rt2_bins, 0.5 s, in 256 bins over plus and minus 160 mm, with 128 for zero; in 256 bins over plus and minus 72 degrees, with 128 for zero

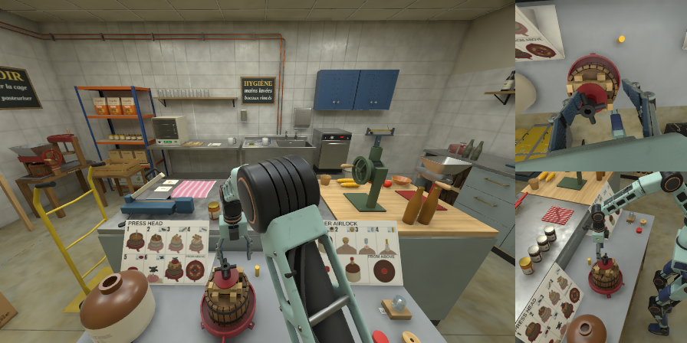R 512 222 257, -1 0 -100, 20 -98 0, 92. Base. Camera 13 136 817, 93 0 -37, 0 -100 0

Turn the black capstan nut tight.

0 115 92 127 129 128 150 86 128 128 128
